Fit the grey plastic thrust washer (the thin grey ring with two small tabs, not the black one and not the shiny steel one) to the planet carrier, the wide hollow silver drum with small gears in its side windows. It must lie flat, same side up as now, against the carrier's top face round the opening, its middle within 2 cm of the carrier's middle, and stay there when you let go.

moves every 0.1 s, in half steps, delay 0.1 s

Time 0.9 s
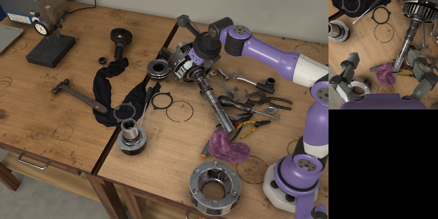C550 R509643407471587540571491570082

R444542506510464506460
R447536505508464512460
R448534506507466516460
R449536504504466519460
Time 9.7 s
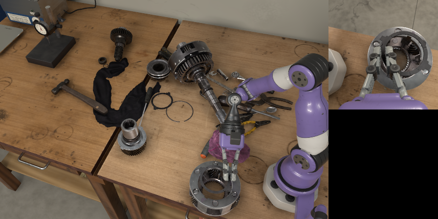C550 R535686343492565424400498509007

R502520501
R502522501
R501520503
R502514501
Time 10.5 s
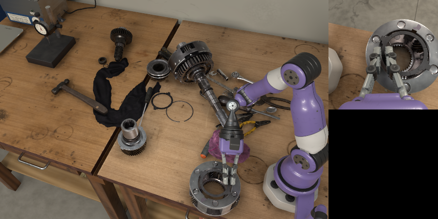C550 R536692343492565424400498509007

hold
R500500500500500500513
hold
hold
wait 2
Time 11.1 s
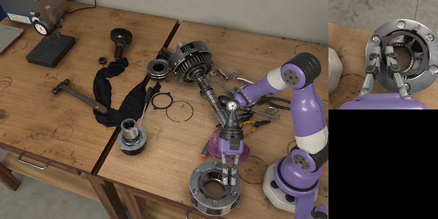C550 R536692343492565424400498509019

hold
R500500500
R500492500
R500480500
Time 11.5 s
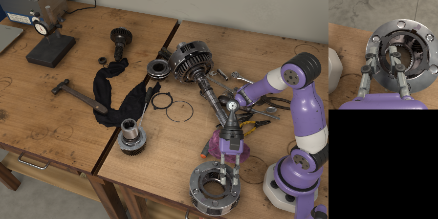C550 R536692343492565424400498509020

R499466502
R500454506498500499540
R501448509498500499540
R502446511500500500540
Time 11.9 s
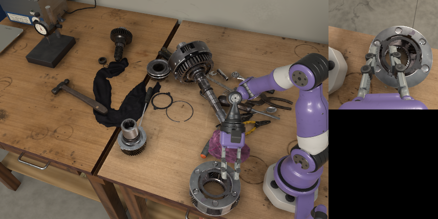C550 R536684344492565424400498509020

R502454511500500500540
R501464509498500499540
R500474506498500499540
R500484504500500500533
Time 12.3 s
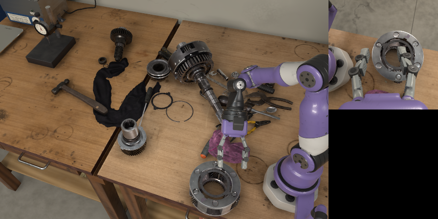C550 R536674347492565424400498509058

hold
R499498502
hold
R500500500
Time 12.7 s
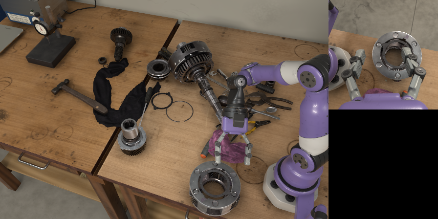C550 R536673347492565425400498509070

hold
hold
hold
hold
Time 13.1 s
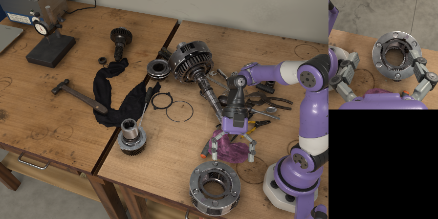C550 R536673347492565424400498509082

hold
hold
hold
hold
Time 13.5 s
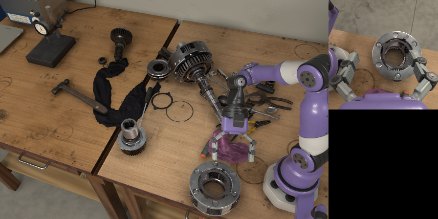C550 R536673347492565424400498509082

hold
hold
hold
hold
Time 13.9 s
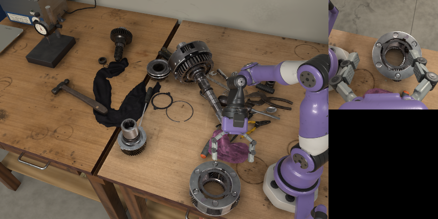C550 R536673347492565424400498509082

done
